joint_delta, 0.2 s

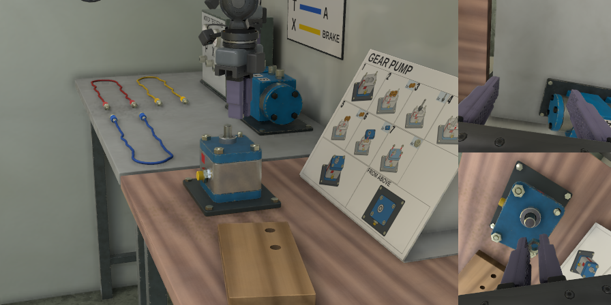R joints 57 16 -99 86 -69 -31 -152, 359 -41 172, 0 0 -100, 77 64 0, 16. L joints 8 0 6 90 -3 -98 -2, 479 282 215, 0 0 -100, 0 100 0, 94. Torso joints 745. Base. Camera -37 -1259 500, 28 91 -31, 96 -29 0

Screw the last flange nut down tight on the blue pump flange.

R569420395443559583323484 L500500501499500501500500 B500500500
